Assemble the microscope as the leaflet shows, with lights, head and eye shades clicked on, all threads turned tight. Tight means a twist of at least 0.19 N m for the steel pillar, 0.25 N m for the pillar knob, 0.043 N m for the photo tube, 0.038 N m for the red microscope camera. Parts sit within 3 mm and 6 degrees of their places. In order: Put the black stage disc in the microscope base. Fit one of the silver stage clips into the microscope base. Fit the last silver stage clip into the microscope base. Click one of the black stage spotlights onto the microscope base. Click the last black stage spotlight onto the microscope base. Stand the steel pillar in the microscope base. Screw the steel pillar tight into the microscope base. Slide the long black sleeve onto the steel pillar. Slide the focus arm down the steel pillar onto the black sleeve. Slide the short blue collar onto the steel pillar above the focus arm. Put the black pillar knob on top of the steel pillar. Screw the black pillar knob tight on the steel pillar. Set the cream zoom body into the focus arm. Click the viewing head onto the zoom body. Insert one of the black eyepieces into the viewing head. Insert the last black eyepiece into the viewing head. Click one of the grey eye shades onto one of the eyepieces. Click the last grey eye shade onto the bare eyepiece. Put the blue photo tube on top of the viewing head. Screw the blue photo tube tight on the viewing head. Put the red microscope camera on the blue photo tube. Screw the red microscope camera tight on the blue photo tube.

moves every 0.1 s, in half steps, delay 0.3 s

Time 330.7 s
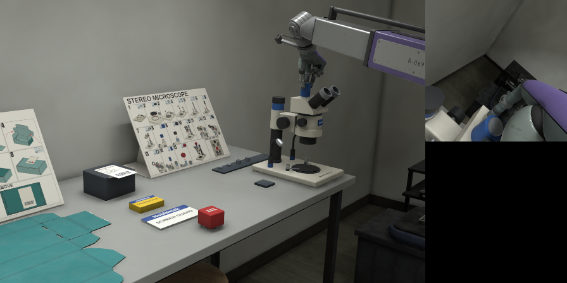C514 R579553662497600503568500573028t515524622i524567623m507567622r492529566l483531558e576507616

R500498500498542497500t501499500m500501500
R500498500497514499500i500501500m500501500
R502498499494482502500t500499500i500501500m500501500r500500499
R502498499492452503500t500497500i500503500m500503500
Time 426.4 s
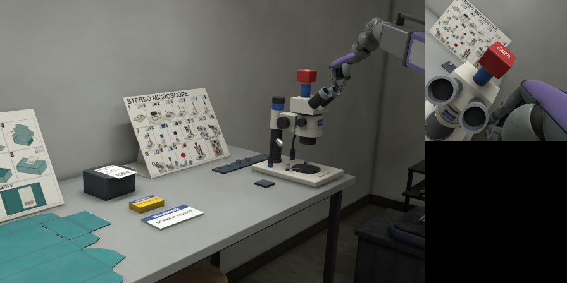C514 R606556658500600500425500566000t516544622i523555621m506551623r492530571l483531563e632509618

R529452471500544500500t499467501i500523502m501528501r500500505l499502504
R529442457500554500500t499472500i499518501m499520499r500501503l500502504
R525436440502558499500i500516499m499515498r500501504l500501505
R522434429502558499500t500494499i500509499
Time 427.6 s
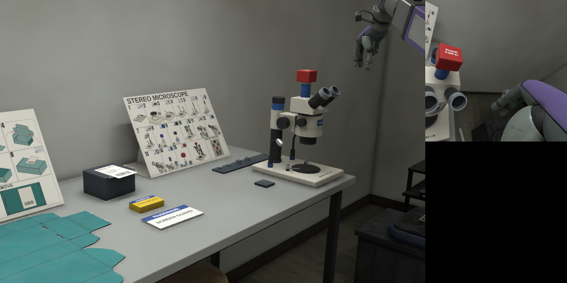C514 R619532638499600500494499600060t515510622i524585623m506585623r492531579l482532570e629491588

hold
R500498500500500500500
hold
hold
R501500497
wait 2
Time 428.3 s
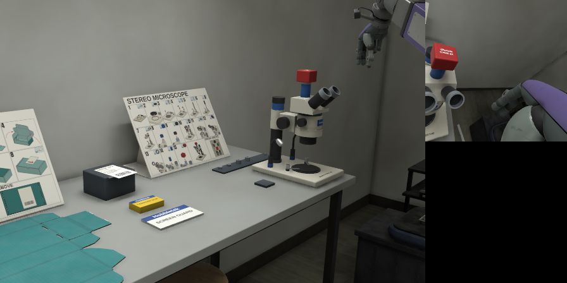C514 R619531637500600500499500600060t515510622i524585623m506585623r492531579l482532570e628490586

hold
hold
hold
hold
hold
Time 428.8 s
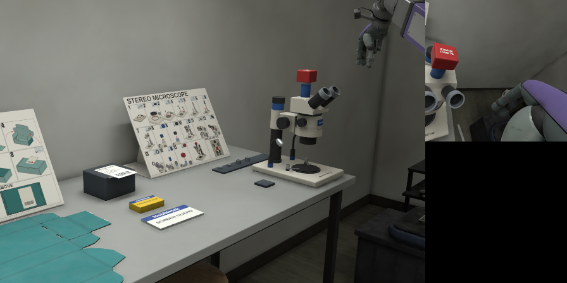C514 R620531637500600500499500600060t515510622i524585623m506585623r492531579l482532570e628490586

hold
hold
hold
hold
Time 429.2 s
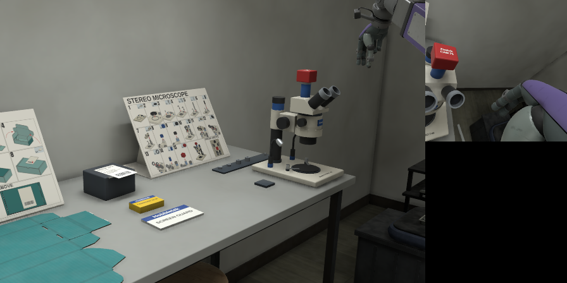C514 R620531637500600500499500600060t515510622i524585623m506585623r492531579l482532570e628490586

done
